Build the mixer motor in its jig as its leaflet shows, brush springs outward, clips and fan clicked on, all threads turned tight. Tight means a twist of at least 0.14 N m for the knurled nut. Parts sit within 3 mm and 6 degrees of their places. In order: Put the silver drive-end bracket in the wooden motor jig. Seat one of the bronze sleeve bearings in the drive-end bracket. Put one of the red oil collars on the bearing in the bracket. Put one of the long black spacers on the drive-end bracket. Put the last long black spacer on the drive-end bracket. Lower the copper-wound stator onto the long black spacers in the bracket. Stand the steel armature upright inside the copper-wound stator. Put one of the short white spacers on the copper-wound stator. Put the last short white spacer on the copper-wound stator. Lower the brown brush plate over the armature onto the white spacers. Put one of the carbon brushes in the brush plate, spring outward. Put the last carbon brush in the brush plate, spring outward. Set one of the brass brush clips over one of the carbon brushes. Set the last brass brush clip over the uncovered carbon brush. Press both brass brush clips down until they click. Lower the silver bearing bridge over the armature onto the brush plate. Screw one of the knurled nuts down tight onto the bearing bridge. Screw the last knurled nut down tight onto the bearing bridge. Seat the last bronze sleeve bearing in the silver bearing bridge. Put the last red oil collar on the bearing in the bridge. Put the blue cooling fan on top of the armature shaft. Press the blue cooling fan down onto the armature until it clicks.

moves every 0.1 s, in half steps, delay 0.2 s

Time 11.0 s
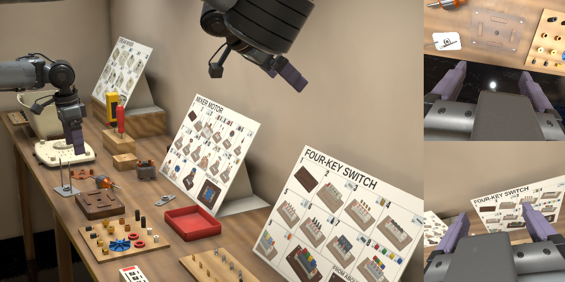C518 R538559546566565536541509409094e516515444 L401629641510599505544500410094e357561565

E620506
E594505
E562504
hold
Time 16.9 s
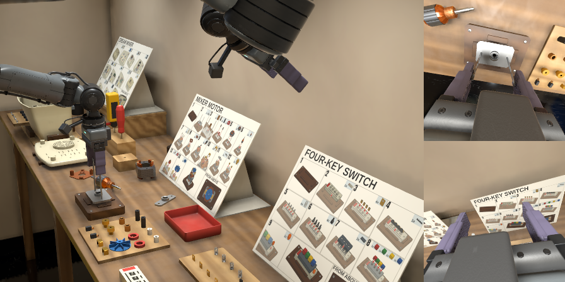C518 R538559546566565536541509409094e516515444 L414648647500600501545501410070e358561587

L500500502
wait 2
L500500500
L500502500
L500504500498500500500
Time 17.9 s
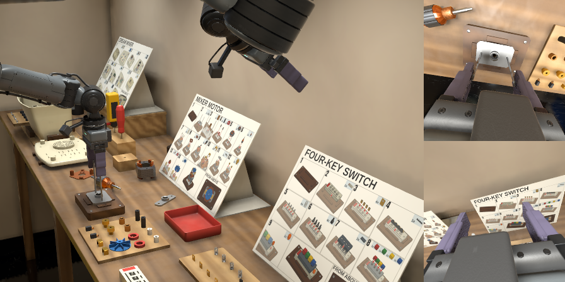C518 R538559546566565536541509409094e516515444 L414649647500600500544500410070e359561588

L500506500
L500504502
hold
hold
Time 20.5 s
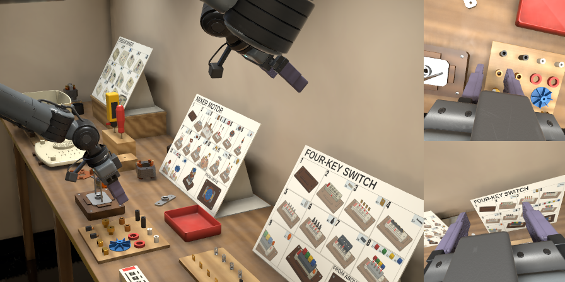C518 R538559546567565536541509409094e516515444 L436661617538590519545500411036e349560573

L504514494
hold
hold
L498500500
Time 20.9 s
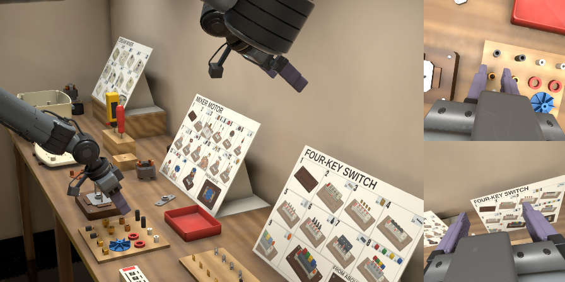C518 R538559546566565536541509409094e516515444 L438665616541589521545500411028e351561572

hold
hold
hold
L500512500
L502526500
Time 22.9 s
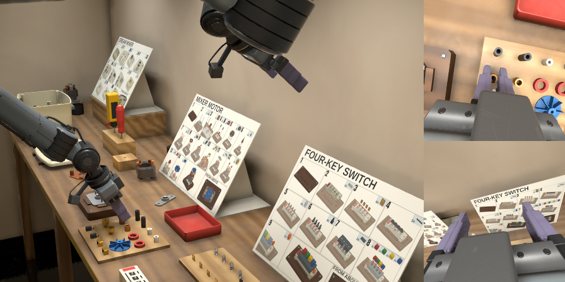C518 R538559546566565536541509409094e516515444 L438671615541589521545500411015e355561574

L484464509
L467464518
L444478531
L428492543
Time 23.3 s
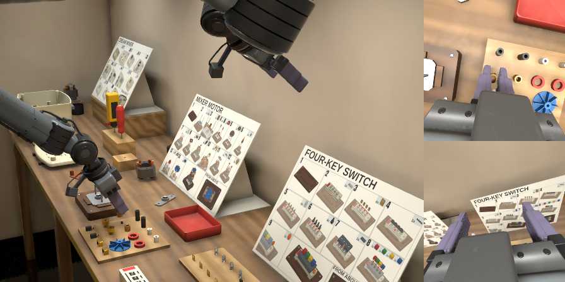C518 R538559546566565537541509409094e516515444 L434664617540589521545500411015e348560573

L420498548
L421498554
L435500565
L450500576
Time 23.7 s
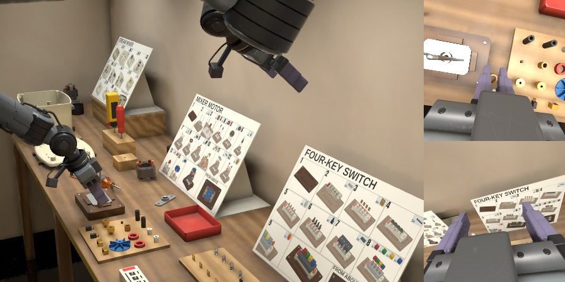C518 R538559546566565537541509409094e516515444 L417662628541589521545500411015e338557576

L471500573
L487500563
L510502545
L529502531502500500500
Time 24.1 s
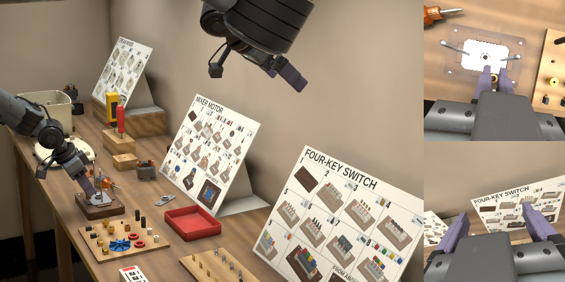C518 R538559546566565537541509409094e516515444 L410663643541589521545500410015e337556586

L531502519
L523502513500500500500
L512502505
hold
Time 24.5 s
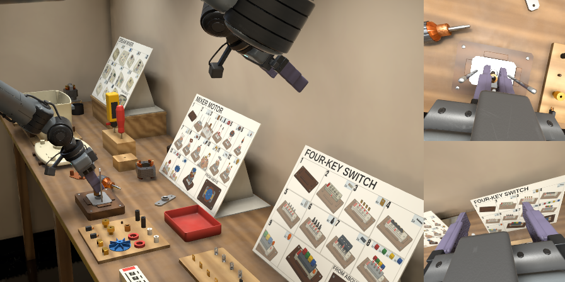C518 R538559546567565536541509409094e516515444 L416663648541589521545501410015e343557590

L500500498
hold
hold
L500502500
L500504500502500500500
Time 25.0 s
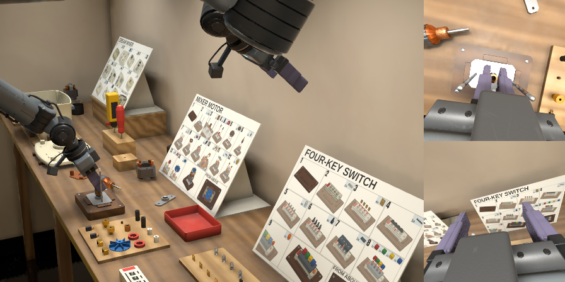C518 R538559546566565536541509409094e516515444 L416663648541589521544501410015e343557590

L500504500
L500504500
L500504500
hold
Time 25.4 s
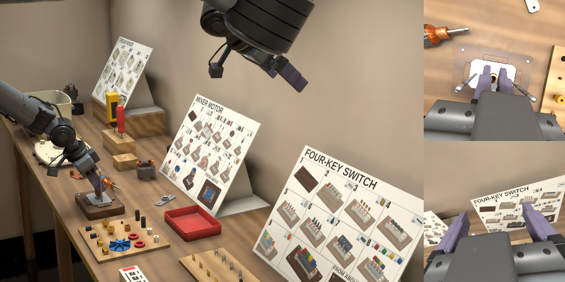C518 R538559546566565536541509409094e516515444 L416664648541589522544501410015e344557590

L500504500
L500508502
L500508502
L500508500
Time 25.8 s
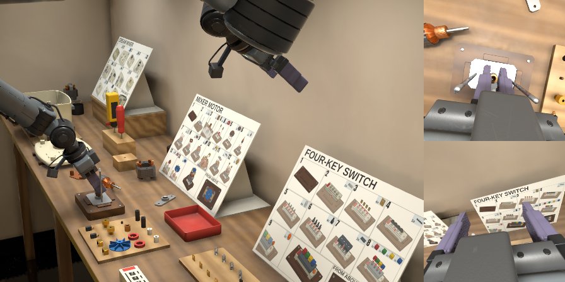C518 R538559546566565536541509409094e516515444 L416665648541589522544501410015e344557590

hold
hold
L500500500
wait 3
L500500500500500500510
L500500500500500500506
hold
hold
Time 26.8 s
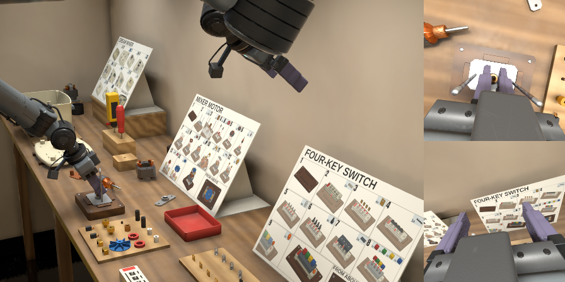C518 R538559546566565536541509409094e516515444 L416666648541589522544501410015e345558590

hold
hold
hold
L492498496
L482496491
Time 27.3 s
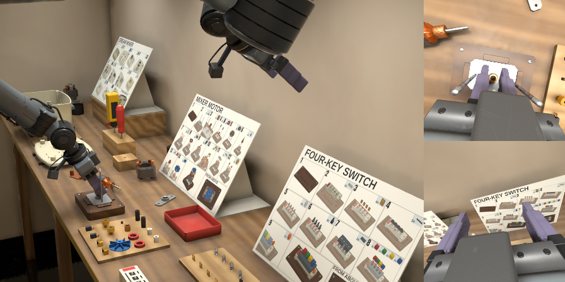C518 R538559546566565536541509409094e516515444 L416666648541589522544501410021e345558590

L475494489
L473490485
L482486465
L493484444
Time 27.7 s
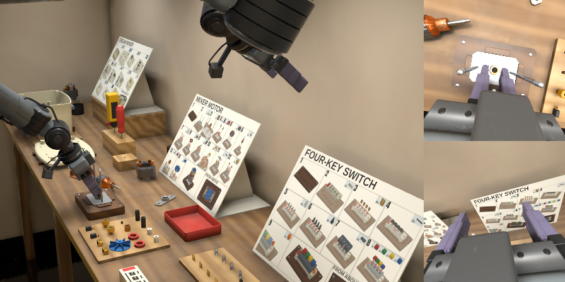C518 R538559546566565537541509409094e516515444 L411664646541589522545501410021e340556588

L516486423
L538490412
L558498411
L568504417500500500516
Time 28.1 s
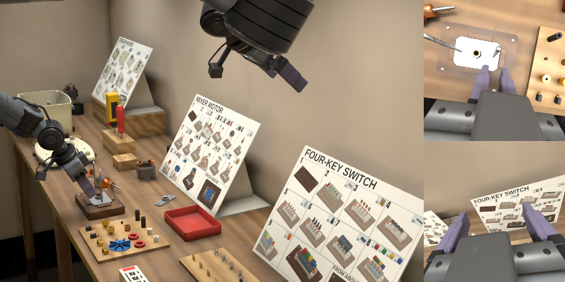C518 R538559546566565536541509409094e516515444 L416661628541589521544501410021e335556577

L574508421498500500500
L576510423
L576510423
L574508425
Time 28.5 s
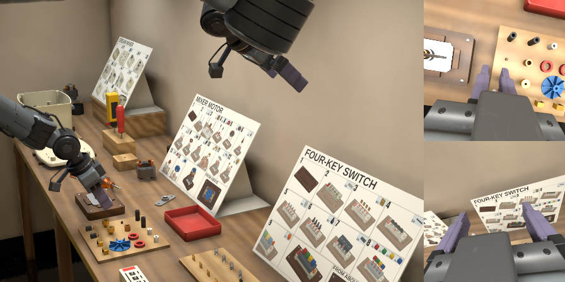C518 R538559546567565536541509409094e516515444 L430663613541589521544501410021e343559569

L567510433
L559512441
L542512458
L525514475498500500500
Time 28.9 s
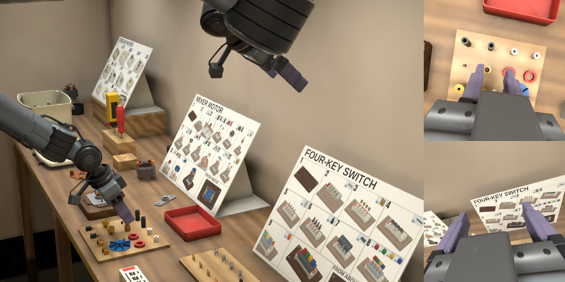C518 R538559546567565536541509409094e516515444 L446665596541589521544500410037e355561563

L510510490
hold
L500500498
hold
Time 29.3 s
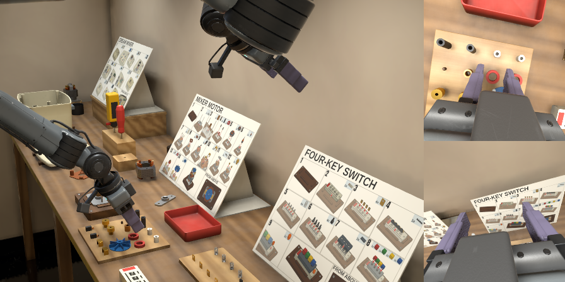C518 R538559546566565536541509409094e516515444 L448667594541589520544500410037e359561563

hold
L498510500
L498522500
L500526500
L502524500
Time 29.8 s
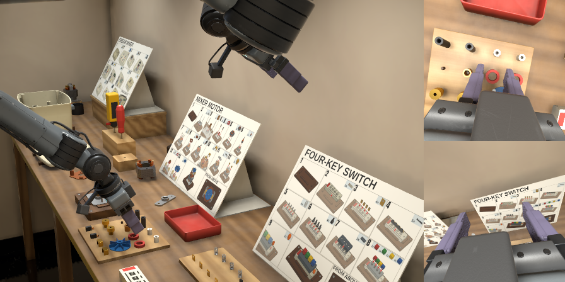C518 R538559546566565536541509409094e516515444 L448670594541589520544500410037e360561563

L500514500
hold
hold
L498502500500500500479
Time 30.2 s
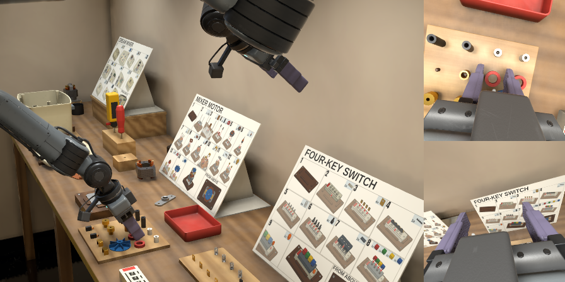C518 R538559546566565536541509409094e516515444 L449673594541589520545500410037e363562564

hold
L500500500
hold
hold
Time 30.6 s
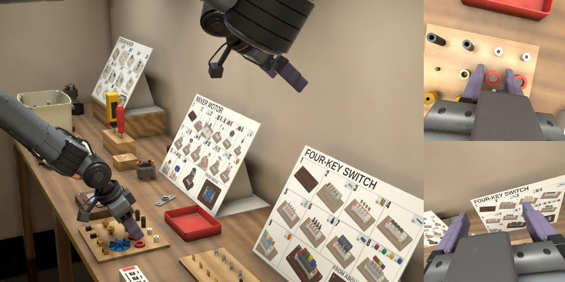C518 R538559546566565536541509409094e516515444 L448673594541589520545500410037e363562564

hold
hold
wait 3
L500486500
L498470502
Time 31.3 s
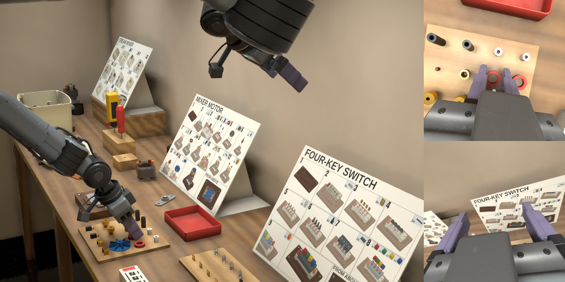C518 R538559546566565536541509409094e516515444 L448673594541589520545500410027e363562564

L485462515
L473462531
L454474550
L437486563
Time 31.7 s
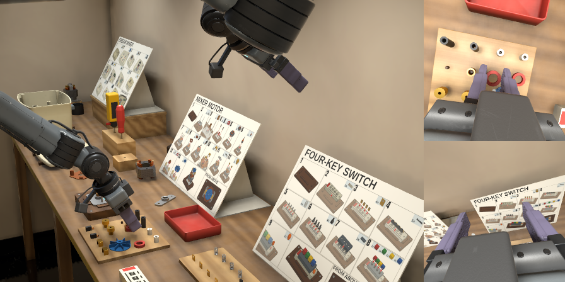C518 R538559546566565537541509409094e516515444 L444665598541589520544500410027e355561563

L431494571
L431496571
L433496571
L431498571
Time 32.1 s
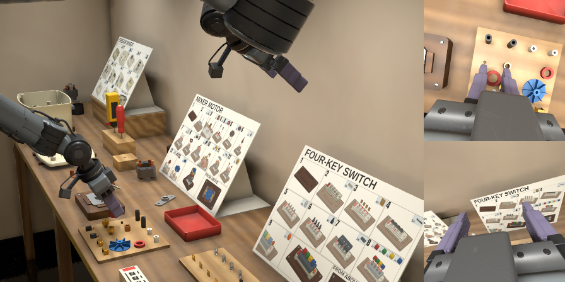C518 R538559546566565537541509409094e516515444 L429663614541589520545500410027e344559569

L432498573
L436498575
L446498582
L460500582
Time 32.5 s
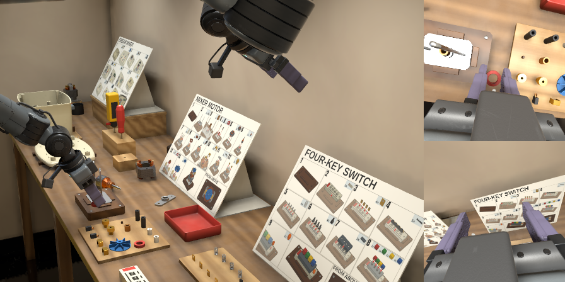C518 R538559546566565537541509409094e516515444 L416663628541589520545500410027e336556577

L479502573
L495502558
L510502537
L517502519502500500500
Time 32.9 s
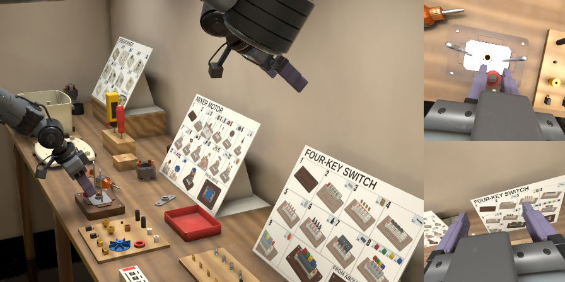C518 R538559546566565536541509409094e516515444 L410663645541589520545500410027e338556587

L512502507
hold
L500500502
hold
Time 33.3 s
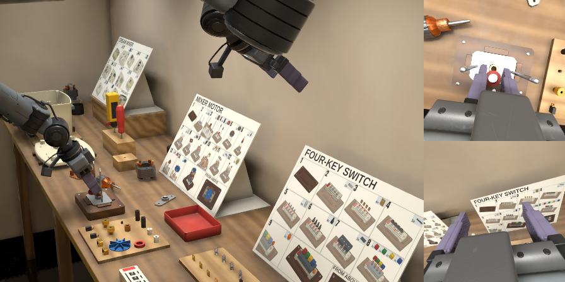C518 R538559546566565536541509409094e516515444 L413663647541589521544500410027e340556589

hold
L508500502
L514500507
L518500509
L516500507
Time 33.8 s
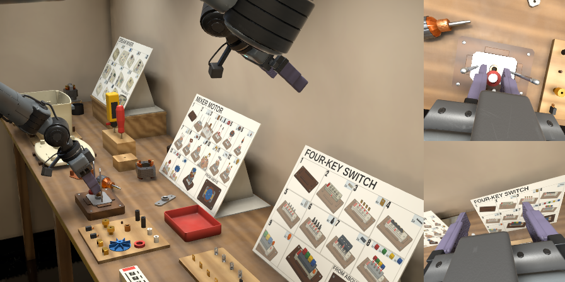C518 R538559546567565536541509409094e516515444 L414663647541589521544500410027e341557589

L510502504
L502504500
L500504500
L500504500
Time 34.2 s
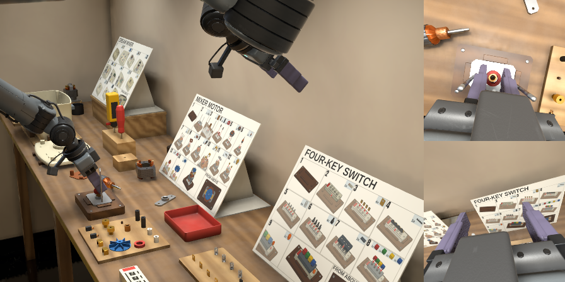C518 R538559546566565536541509409094e516515444 L416664649541589521544500410027e344557590

hold
L500504500
L500506500
L502508500
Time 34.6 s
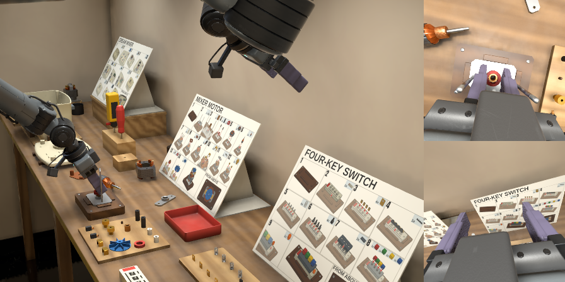C518 R538559546566565536541509409094e516515444 L416664649541589521544500410027e344557591

L500508500
L500506500
L498504498
hold
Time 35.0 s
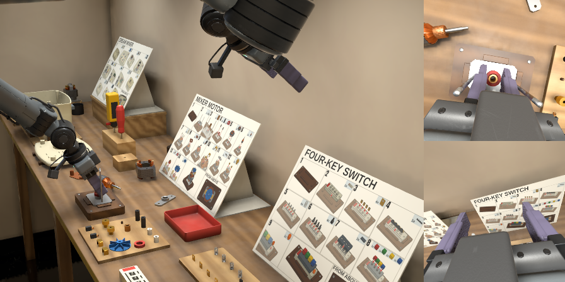C518 R538559546566565536541509409094e516515444 L416666649541589521544500410027e345557591

hold
L500502498500500500510
L500502498500500500503
L498502498
L490500496
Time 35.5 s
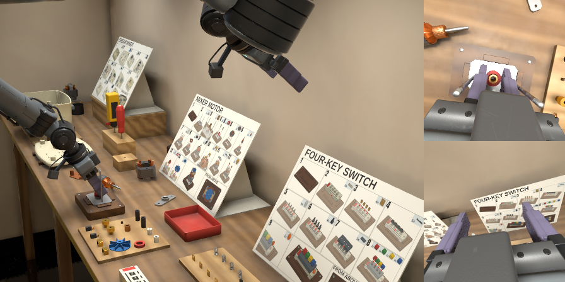C518 R538559546566565536541509409094e516515444 L416666649541589521544501410031e345558591

L480496491
L473492487
L473488483
L482484465
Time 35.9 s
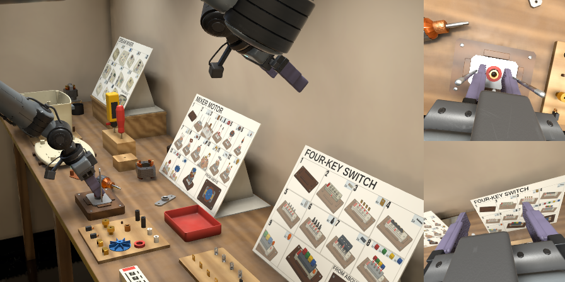C518 R538559546566565537541509409094e516515444 L413665647541589521544500410030e342557589

L495484446
L519486427498500502500
L548490420498500504500
L571498435491500516500
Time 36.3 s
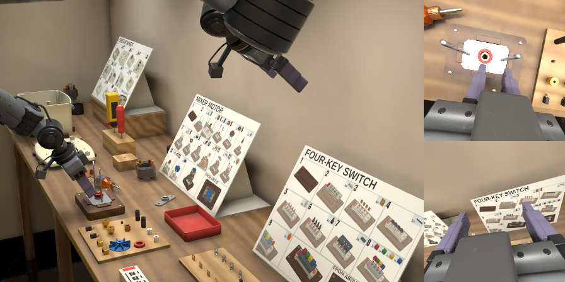C518 R538559546566565536541509409094e516515444 L413661633540589520544500410030e336556581

L584504454484500531495
L593504472482500537500
L591506474482500537500
L581506476484500533500
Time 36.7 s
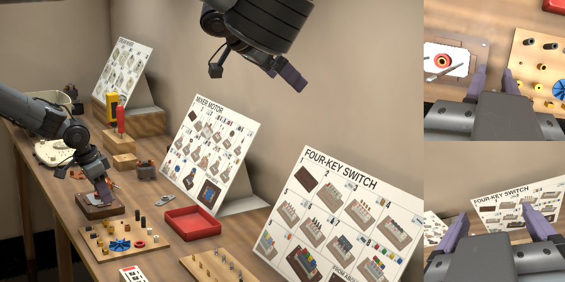C518 R538559546567565536541509409094e516515444 L429662624523597511544500410030e351560580

L569506481487500527500
L547508486489500520500
L528508493493500512500
L512506497
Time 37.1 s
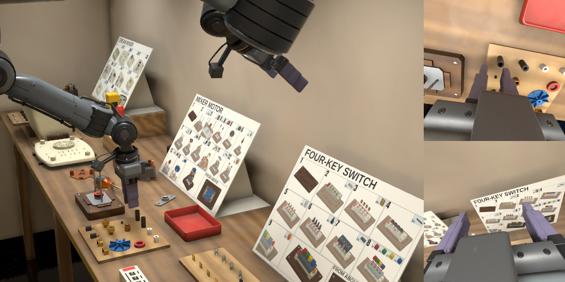C518 R538559546567565536541509409094e516515444 L444664620503600501544500410025e373561586

hold
hold
hold
L500510500
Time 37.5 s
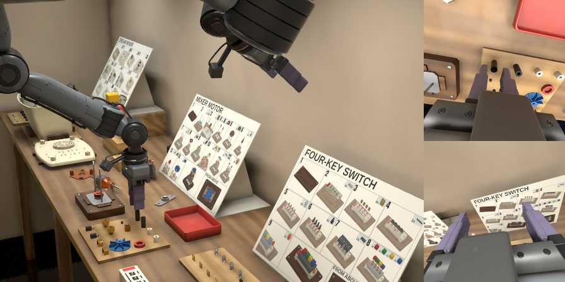C518 R538559546566565536541509409094e516515444 L446665619500600500544500410025e377561587

L498518500
L500518500
L500516500
hold
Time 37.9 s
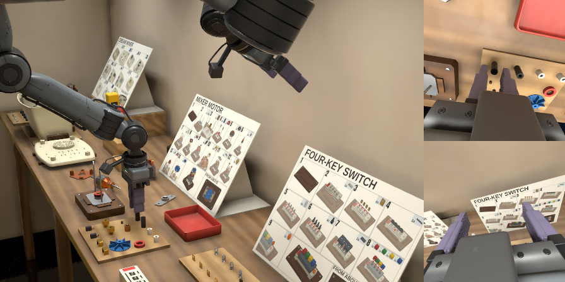C518 R538559546567565536541509409094e516515444 L446668619500600500544500410025e379561588

hold
hold
L500500500500500500475
hold
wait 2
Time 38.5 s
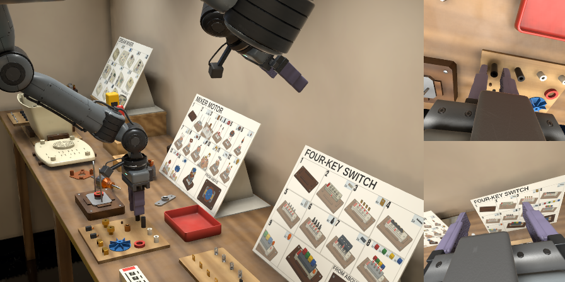C518 R538559546566565536541509409094e516515444 L446669619500600500544500410025e379561588

hold
hold
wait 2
L500486500
L498470502
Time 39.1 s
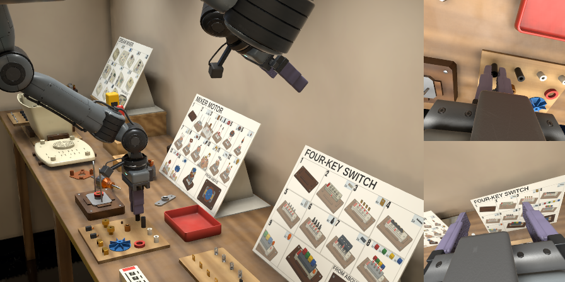C518 R538559546566565536541509409094e516515444 L446669619500600500544500410012e379561588

L490456508
L481444513
L463438526
L448436536
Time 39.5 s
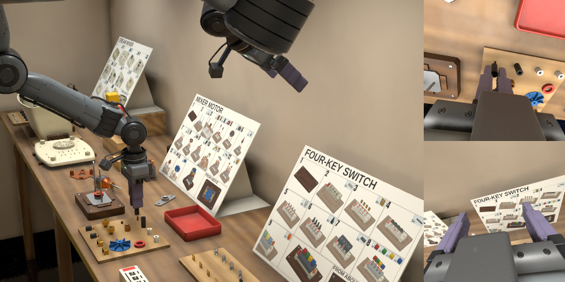C518 R538559546566565537541509409094e516515444 L444659621501600500544500410012e372562585

L442436541
L442436543
L442434543
L442438541
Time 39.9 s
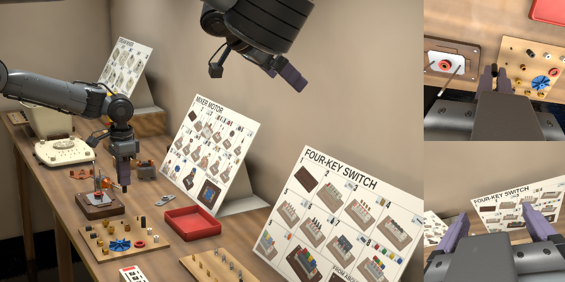C518 R538559546566565537541509409094e516515444 L434646628501600500544500410012e362562580

L446454537
L452474534
L465494524
L481508515
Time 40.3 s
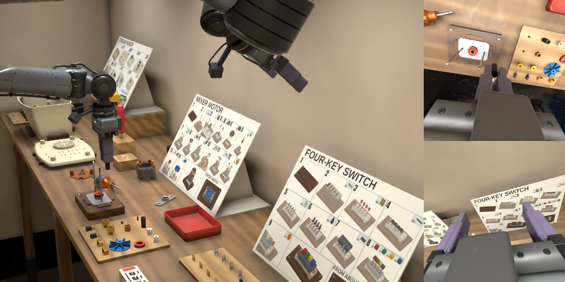C518 R538559546566565537541509409094e516515444 L420634638501600500544500410012e362562574

L492510508
hold
hold
hold
